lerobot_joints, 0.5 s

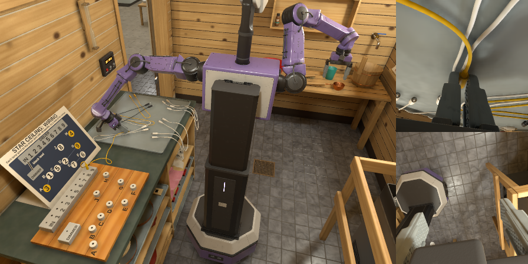R joints 156 -15 -55 116 53 -77 -43, 348 -473 360, 0 0 -100, 0 -100 0, 94. L joints 127 85 -75 65 -155 97 -34, -17 638 30, 37 -44 -82, 76 65 0, 11. Torso joints 835. Base. Camera -1139 -112 1023, 76 20 -62, 26 -96 1
{"right_j1.pos": 156.2, "right_j2.pos": -15.1, "right_j3.pos": -54.7, "right_j4.pos": 115.7, "right_j5.pos": 52.7, "right_j6.pos": -77.0, "right_j7.pos": -43.2, "right_grip.pos": 100, "left_j1.pos": 126.9, "left_j2.pos": 85.2, "left_j3.pos": -74.6, "left_j4.pos": 64.8, "left_j5.pos": -154.9, "left_j6.pos": 97.0, "left_j7.pos": -33.7, "left_grip.pos": 11, "t1.pos": 835.5, "forward.pos": 0.0, "left.pos": 0.0, "turn_left.pos": 0.0}

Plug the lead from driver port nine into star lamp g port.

{"right_j1.pos": 156.4, "right_j2.pos": -15.3, "right_j3.pos": -54.7, "right_j4.pos": 115.8, "right_j5.pos": 52.6, "right_j6.pos": -77.2, "right_j7.pos": -43.1, "right_grip.pos": 100, "left_j1.pos": 121.6, "left_j2.pos": 67.0, "left_j3.pos": -91.6, "left_j4.pos": 90.9, "left_j5.pos": -137.9, "left_j6.pos": 90.1, "left_j7.pos": -45.8, "left_grip.pos": 0, "t1.pos": 834.7, "forward.pos": 0.0, "left.pos": 0.0, "turn_left.pos": 0.0}
